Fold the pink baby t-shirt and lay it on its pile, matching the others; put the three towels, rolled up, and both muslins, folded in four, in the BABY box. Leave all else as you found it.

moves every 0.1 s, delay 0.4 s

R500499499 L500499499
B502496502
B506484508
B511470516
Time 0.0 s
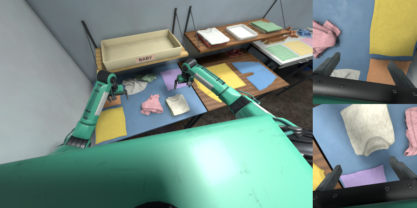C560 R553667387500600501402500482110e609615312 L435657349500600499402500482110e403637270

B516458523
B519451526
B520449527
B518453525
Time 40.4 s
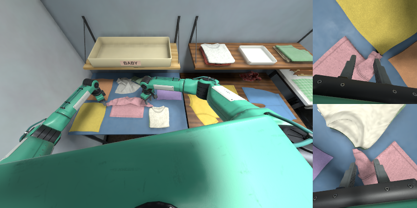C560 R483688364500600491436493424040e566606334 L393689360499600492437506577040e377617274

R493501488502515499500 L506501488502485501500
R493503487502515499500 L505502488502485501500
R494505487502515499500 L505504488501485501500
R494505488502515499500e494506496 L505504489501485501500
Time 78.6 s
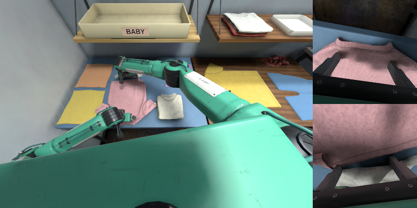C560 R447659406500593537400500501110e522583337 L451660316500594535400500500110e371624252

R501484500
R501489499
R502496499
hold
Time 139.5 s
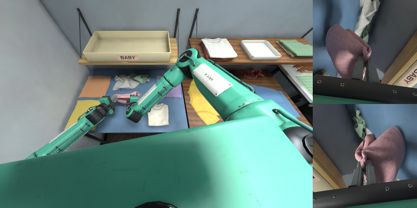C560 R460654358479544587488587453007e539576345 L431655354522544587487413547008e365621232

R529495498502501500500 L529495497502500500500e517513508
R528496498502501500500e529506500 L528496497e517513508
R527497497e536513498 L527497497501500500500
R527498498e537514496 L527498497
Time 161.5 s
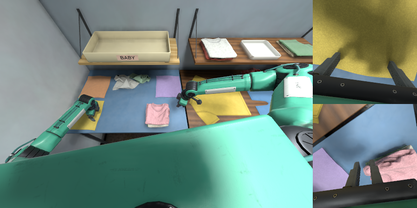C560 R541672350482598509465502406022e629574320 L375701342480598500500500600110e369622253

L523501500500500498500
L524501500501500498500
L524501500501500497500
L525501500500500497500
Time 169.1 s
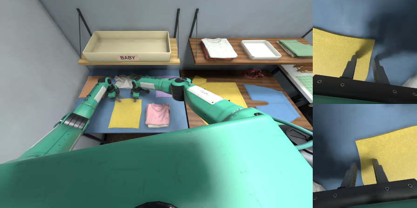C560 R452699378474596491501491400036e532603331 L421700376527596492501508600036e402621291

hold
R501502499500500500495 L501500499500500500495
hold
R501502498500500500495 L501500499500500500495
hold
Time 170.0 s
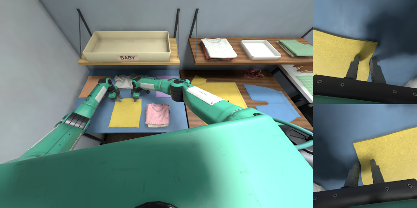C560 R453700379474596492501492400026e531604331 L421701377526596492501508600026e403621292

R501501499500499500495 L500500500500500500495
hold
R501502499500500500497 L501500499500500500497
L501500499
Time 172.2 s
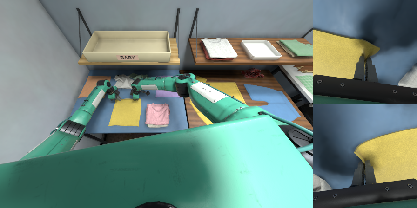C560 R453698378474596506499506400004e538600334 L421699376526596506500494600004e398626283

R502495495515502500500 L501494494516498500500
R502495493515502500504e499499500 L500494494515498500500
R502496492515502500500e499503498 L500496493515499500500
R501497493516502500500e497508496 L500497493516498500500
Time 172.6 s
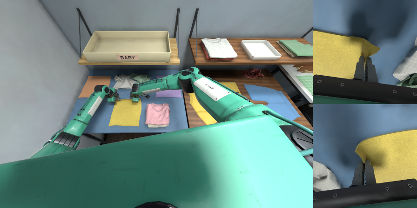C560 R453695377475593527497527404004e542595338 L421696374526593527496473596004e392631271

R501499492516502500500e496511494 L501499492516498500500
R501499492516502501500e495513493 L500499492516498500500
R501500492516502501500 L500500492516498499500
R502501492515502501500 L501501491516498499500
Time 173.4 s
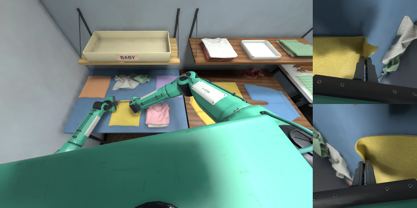C560 R453693371476571566491567426004e542599336 L421694369524570567491433574004e388638244

L501499500501500500500
R502500499
hold
hold
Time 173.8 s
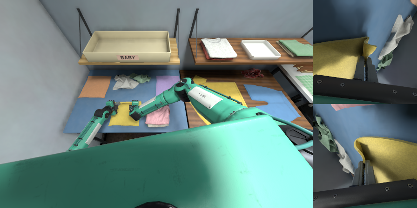C560 R453694369477558578489578438004e539606332 L421695366523559578489422562004e390641235

R501499499
hold
L501498500
hold
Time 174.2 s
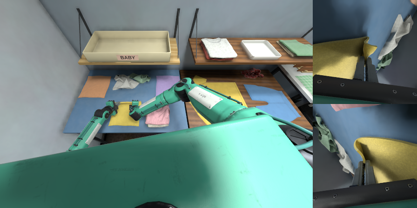C560 R453694369477559578489578438004e539606332 L421695366523558578489422562004e390641235

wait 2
R501492498501501500500 L501492498501499500500e505502497
R501486497502501500500 L501486497502499500500e505502494
R501487497503500500500 L501488495503500501500
R501492496503500500500 L501491495503500500500
R501496494503501500500 L501496493503500500500
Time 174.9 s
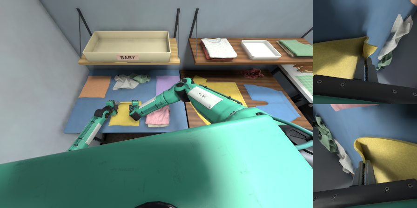C560 R453694368478559578489578438004e539606332 L421695366523558578489422562004e390641235

R501499491 L501500492
R501503489502500501500 L501503489502499500500
R501505489503500501500e494505495 L501504489503499500500
R501503492 L501503492
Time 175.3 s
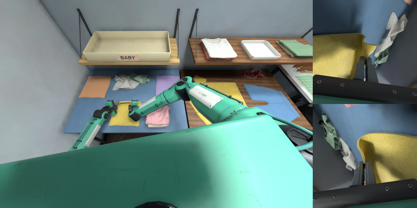C560 R453690367478556580489580441004e539604333 L421691365523556580489420559004e391642232

R501500497
hold
hold
hold
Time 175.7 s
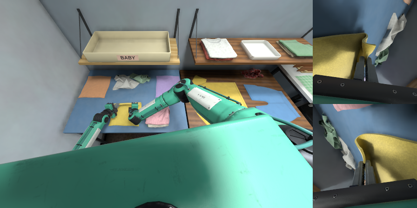C560 R452692363478553582488582444004e538606332 L421693361522553582488418556004e391642227

hold
hold
R502499499
hold
hold
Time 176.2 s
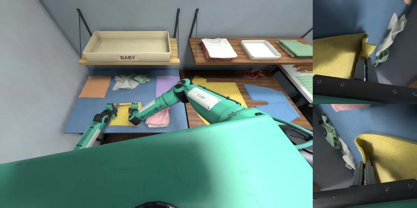C560 R453692363478553582488582444004e537606331 L421693360522553582488418556004e391642227

hold
R501502498495500499500 L501503498495501500500
R501506496489499499500 L501507496489501501500
R501508496486498500500 L500508496486501501500
R501508496487498500500 L501507496487502501500
R501504498492499500500 L501504497492501500500
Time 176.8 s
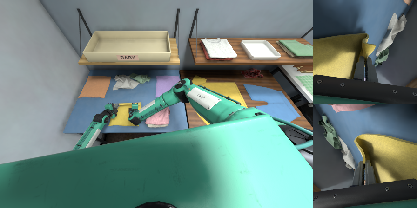C560 R453692363478553582488582444004e538606331 L421693360522553582488418556004e391642227

L500501498497500500500
R501499499
hold
hold
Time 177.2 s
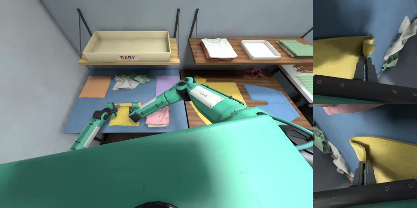C560 R453696361477567570490571430004e541605333 L421696359524567571490429570004e388640231

hold
L501499500
R502500500 L501499501
hold
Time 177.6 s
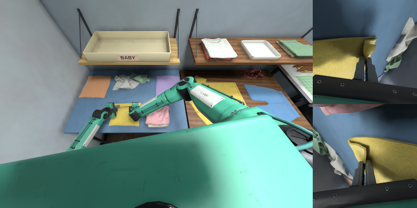C560 R453696361476569569491569428004e541605333 L421697359524568569490431572004e388640232

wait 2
R501498499500500500514 L500498499500500500515
R501498499499500500500 L500498499499500500514
R501498499 L501498499
R501498498 L502498498
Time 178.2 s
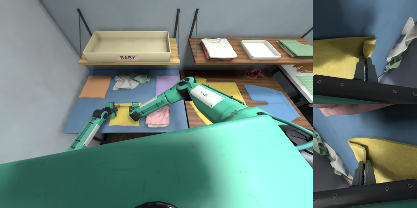C560 R453696361476569569491569428004e541605333 L421697359524568569490431572004e388640232

R501498498499500500500
R501498498 L501498498499500501500
R501499497498500500500 L501498497498501501500
R501499494497500500500 L501499495497501500500
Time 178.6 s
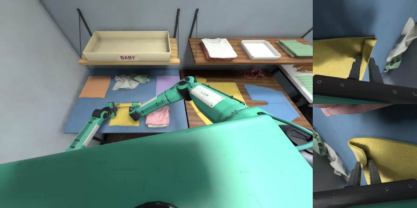C560 R453696361477569568491568428018e541605333 L421697359524569568490432572018e388640232

R501499492496499500500e500496503 L501499492496500500500
R501499490495499500500 L501499489495500500500
R501499488494499500500 L501499487494501500500
R501500487493499500500 L501500488493501500500
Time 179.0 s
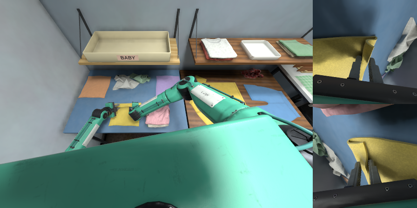C560 R453696360477571566491566426018e542604334 L421696358524571567491433574018e387640232

R501500492 L501499492e500499501
hold
hold
hold
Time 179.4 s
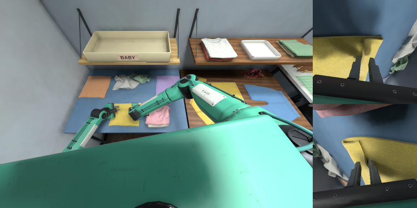C560 R453695356476576560492560421018e543603335 L421696353524576560492440579018e385638231

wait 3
R500499499
hold
R501499499
hold
R501498500499500500500 L501499500499500500500
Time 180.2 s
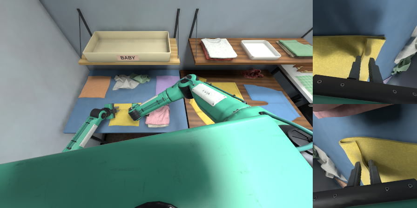C560 R453696355476578558492558419018e543603335 L421697352525577558492442581018e385638231

R501496503494500500500 L501496502494501501500
R502493506489499499500 L501492504489502501500
R502491508487498499500 L501490505487502500500
R501491507486498500500 L500490504486502500500
R501491507486498500500e504483509 L501490503486502500500
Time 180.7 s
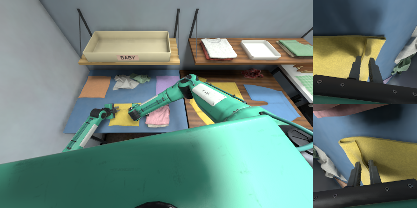C560 R453696355476578558492558419018e543603335 L421697352525578558492442581018e385638231

R501491506487498500500e502484508 L501491503487501500500
R501493503492499500500e501491504 L501494502492501500500
Re500497501
R501499499
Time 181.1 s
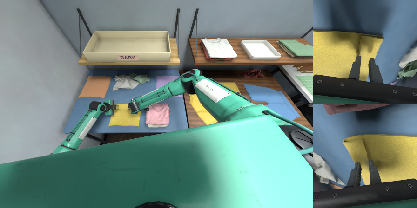C560 R453693357475587542494542409018e546597338 L421694354526587542495458590018e383636241

hold
hold
hold
R502500502493499500540 L501500502493501501540
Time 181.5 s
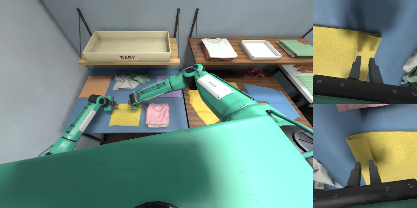C560 R453690359475592530496530405018e547592340 L421691355526592531496469595018e383634248

R502500505486498500540 L500500504486502501540
R502500508484498500540 L500499507484502500540
R502501507485498500522 L501500505485501500533
R501501504487499501500 L501500503488501500500
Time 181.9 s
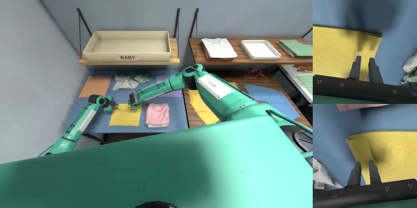C560 R453691359475592529497529404019e547592341 L421692355526592529497471596018e383634249

R501501502490499501500 L501501502490502500500
R501501501493499500500 L500502501492501500500
R501502501496499500500 L501502501495500500500
R501504500498500500500 L500503500
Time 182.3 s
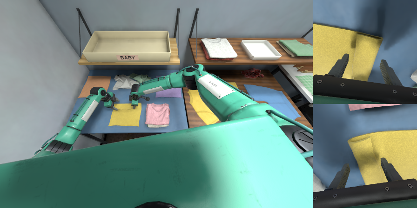C560 R453691363474596506499506400072e547592340 L420692357526596507499493600072e386631261

R501505500 L501505499
R501507499e494504497 L501508499
R501509499e493505496 L501510499
R501512499e494508494 L501511499
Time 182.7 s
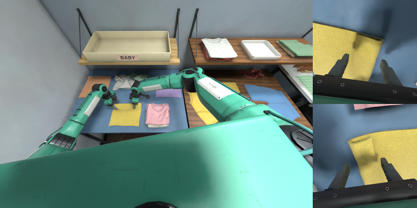C560 R454693364474597497500497400072e546595339 L420693358527596497500503600072e389630269

R501512499 L501511499
R501506499 L501507499
hold
R501499499
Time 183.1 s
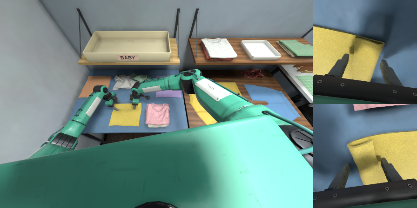C560 R453697364474597497500496400072e544597338 L420698358527596497500503600072e390630269

hold
R501499499500500500497 L501499500500500501497
hold
R501499499500500500497 L501498499500500500497
R501499499500500500497
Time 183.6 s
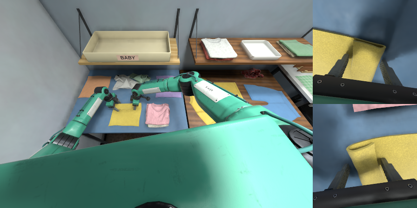C560 R453699364474597497500497400072e543599337 L420700358527596497500503600072e391631269

R501499499500500500497 L500499499500500500497
R501499499500500501497
R501499499500500501497 L501499500500500500497
R502499499501500500497
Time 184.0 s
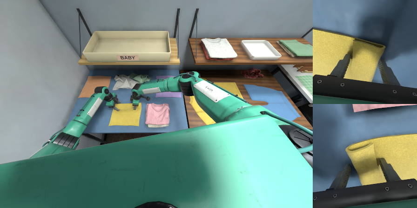C560 R453699364474597496500496400068e543599336 L420700359526596497500503600066e391631270

R501499499501500500497 L501498499500500500497
R501499500500500500497
R501499500500500500497 L501499499500500500497
R501499499500500500497
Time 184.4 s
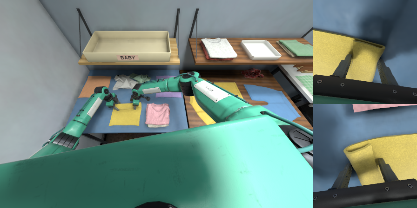C560 R453699364474596496500496400062e543599336 L420700359526596497500503600060e391631270

R501499499500500500497 L501499499500500500497
R501499499500500500497
R501499499500500500497 L501499499500500501497
R501499499500500500497
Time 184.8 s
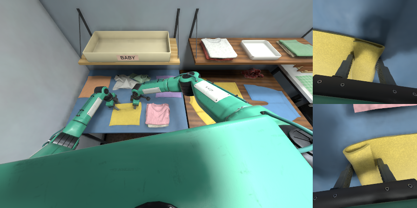C560 R454699364474596497500497400056e543599337 L420700359526596497500503600054e391631270

R501499499500500500497 L501498500500500500497
R501499499500500500497
R501499499501500500497 L501499499501500500497
R501499499501500500497
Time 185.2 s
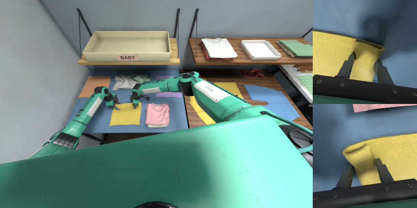C560 R454699364474597496500496400050e543599336 L420700358526596496500504600048e391631270

R501499499500500500497 L501499499500500500497
R501499500500500501497
R501499500500500501497 L501499499500500500497
R501499499500500500497
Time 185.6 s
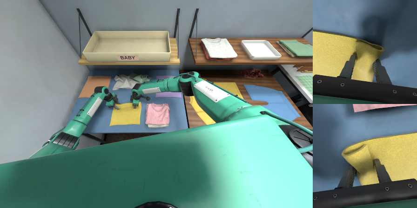C560 R453699364474597497500496400044e543599336 L420700359526596497500503600042e391631270

R501499499500500500497 L500499499500500500497
R501499499500500500497
R501499499500500500497 L501498500500500500497
R501499499500500500497
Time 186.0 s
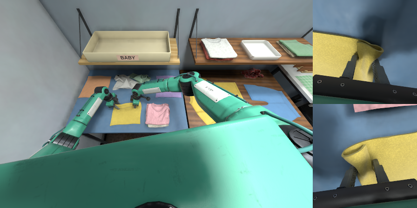C560 R453699364474596497500496400038e543599336 L420700359526596497500503600036e391631270

R501499499501500500497 L501499499500500501497
R501499499501500500497
R501499499500500500497 L501499499500500500497
R501499499500500500497
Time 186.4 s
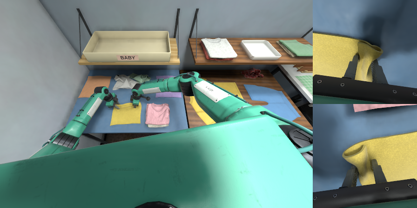C560 R453699364474596496500496400032e543599336 L420700359526596497500503600031e391631270

R501499499500500500497 L501499499500500500497
R502499499500500500497
hold
hold
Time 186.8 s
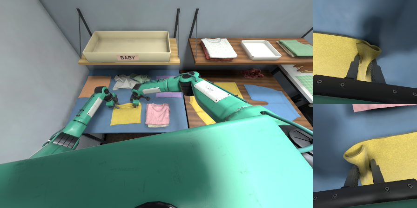C560 R453699364474597497500497400026e543599336 L420700359526597497500503600025e391631270

hold
hold
R501499500
hold
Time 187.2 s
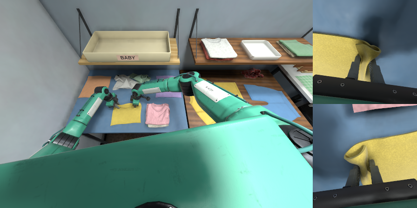C560 R454699364474597497500496400022e543599336 L420700359526596497500503600022e391631270

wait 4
R501498499500500500497 L501498499500500500497
L501497499
R501498499
R501498499500500500497 L501498499500500500497
hold
R501498499501500500497 L500498500500500500497
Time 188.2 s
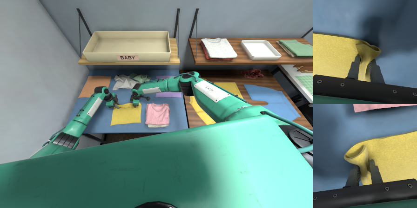C560 R454699364474597496500496400022e543599336 L420700359526596497500503600021e391631270

hold
R501499500500500501497 L501499499500500501497
hold
R502499499500500500500 L501499499500500500497
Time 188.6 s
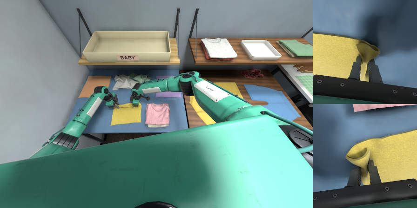C560 R454699364474597496500496400018e543599337 L420700358526596497500504600016e391631270

R502499499501500500500 L501499500501500500500
R501497499505501500500 L501497502505500500500
R501495499509501500500 L501495503510499500500
R501494499512501500500 L501494504512499500500
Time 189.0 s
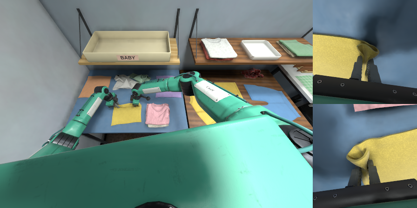C560 R453699364474596497500497400015e544599337 L420700359526597496500504600012e391630270

R502494499512502500500e498488506 L501494504512499500500
R502494500512502500500 L500494503513498500500
R501495500513502500500 L500495502513498500500
R501496499513502500500 L501495501513498500500
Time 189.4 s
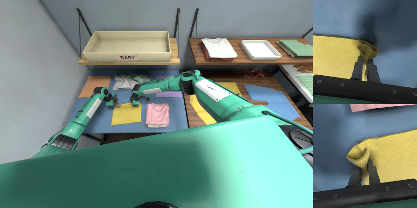C560 R453698364474596504499504400015e544597338 L420699359526596504500496600010e389631266

R502495498513501500500 L501495500514498500500
R502495498513501500500 L501495499514498500500
R502496498514502500500 L501495499514498500500
R501497498514502500497 L500496499514499500497
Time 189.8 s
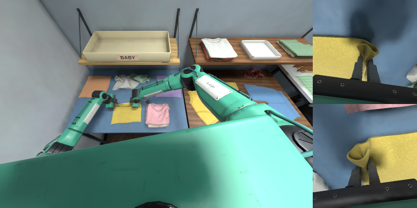C560 R453696364474594522497522403015e545593340 L420697361526594522497478597010e387633258

R501497498514502500500 L500497499514499500500e504507479
R501498498514502500500 L501498498514498500500
R501499496514502501500e492511493 L501499497514498499500
R501500495514502501500e491510493 L501500495514498500500
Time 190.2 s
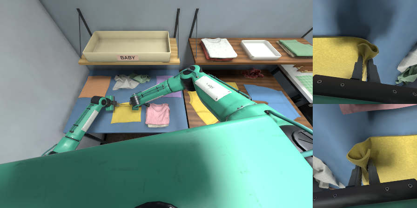C560 R454694364475588541495541409014e544594340 L420695361525587542494458591010e385636248

R501501494514502500500 L501501494514498500500
R501501494514502500500 L501502493514498499500
R501501493513501501500 L500501493513498500500
R501501495508501501500 L501500495508499500500
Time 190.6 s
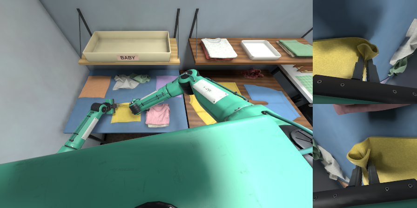C560 R454694363476577559492559420013e542598337 L420695361525577559492441580008e386638239

hold
hold
hold
R502495497503500500500 L500496497504499500500
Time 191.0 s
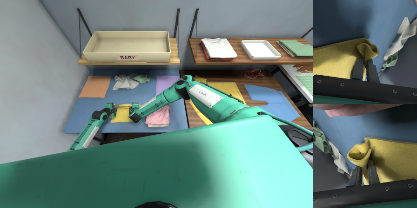C560 R454694360477563574490574434013e539603334 L420696358523563574490426567008e389641229

R503491495506501500500 L499492494506499500500
R502492493505501500500 L499492493505499500500
R502495493503500500500 L499495493504499500500
R503499492 L500498492502500501500
